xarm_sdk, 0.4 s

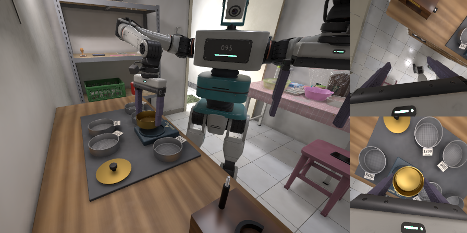R 469 -233 82, 12 -4 -99, -28 -96 0, 100. L 505 246 212, 0 0 -100, 0 -100 0, 128. Base. Camera 955 74 384, -83 -32 -46, -37 93 2
right.set_servo_cartesian([468.5, -233.5, 81.8, 179.8, -7.3, -16.0])
right.set_gripper_position(667)
left.set_servo_cartesian([505.3, 245.7, 211.7, -180.0, 0.0, 0.0])
left.set_gripper_position(850)
base.move(0.0, 0.0, 0.0)

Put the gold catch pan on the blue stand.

right.set_servo_cartesian([473.3, -212.7, 78.4, 180.2, -7.5, -15.9])
right.set_gripper_position(601)
left.set_servo_cartesian([504.9, 245.5, 211.7, -180.0, 0.0, 0.0])
base.move(-0.2, 0.0, 0.0)
